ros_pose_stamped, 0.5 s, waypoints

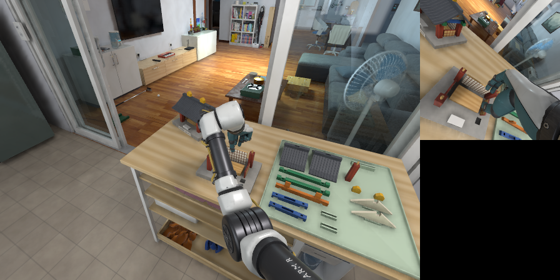R 637 -287 154, 0 -2 -100, 72 -69 1, 30, tips 15 25 124, 23 69 126, 6 69 125, -10 41 65, -22 40 58. Base. Camera 94 -27 630, 77 -22 -60, -27 -96 1
pose: {position: {x: 0.6371, y: -0.2873, z: 0.1543}, orientation: {x: 0.920, y: 0.391, z: -0.005, w: 0.009}}
gripper: {position: 0.0296}
thumb: {thumb_x: 0.0152, thumb_y: 0.0246, thumb_z: 0.1242}
index: {index_x: 0.0235, index_y: 0.0692, index_z: 0.1258}
middle: {middle_x: 0.0060, middle_y: 0.0692, middle_z: 0.1255}
ring: {ring_x: -0.0097, ring_y: 0.0408, ring_z: 0.0648}
little: {little_x: -0.0216, little_y: 0.0397, little_z: 0.0581}
base: {forward: 0.0000, left: 0.0000, turn_left: 0.000}

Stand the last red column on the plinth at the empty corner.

pose: {position: {x: 0.5705, y: -0.4685, z: 0.1523}, orientation: {x: 0.918, y: 0.398, z: -0.005, w: 0.007}}
gripper: {position: 0.0306}
thumb: {thumb_x: 0.0152, thumb_y: 0.0236, thumb_z: 0.1242}
index: {index_x: 0.0235, index_y: 0.0702, index_z: 0.1258}
middle: {middle_x: 0.0060, middle_y: 0.0702, middle_z: 0.1255}
ring: {ring_x: -0.0097, ring_y: 0.0398, ring_z: 0.0658}
little: {little_x: -0.0208, little_y: 0.0388, little_z: 0.0597}
base: {forward: 0.0000, left: -0.0001, turn_left: 0.000}
